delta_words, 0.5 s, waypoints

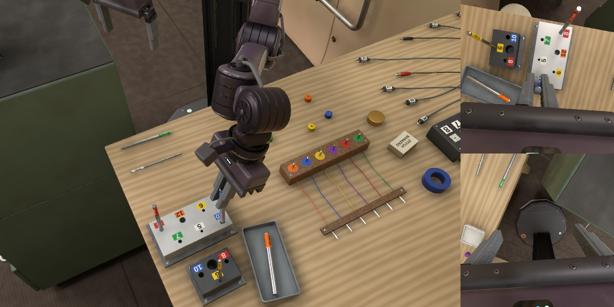R -210 570 720, 0 100 0, -89 0 47, 110. L -14 653 366, -32 93 -20, -54 0 84, 9. Camera 784, 1 81 58, 100 -1 0

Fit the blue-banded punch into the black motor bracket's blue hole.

R right 0 tipaway 0 L left 13 up 30 near 39 cw 5 close 9
